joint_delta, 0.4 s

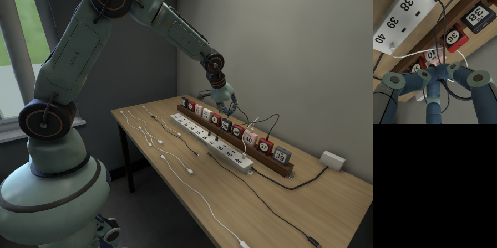R joints 16 25 96 13 28 -40, 609 -151 233, 47 -4 -88, 86 26 44, 1, tips 0 -4 144, 9 4 145, -11 4 145. Torso joints 314. Base. Camera 28 -621 556, 53 70 -48, 81 -59 3

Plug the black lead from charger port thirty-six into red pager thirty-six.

R471598413618421536499t500504498i478495487m522495487
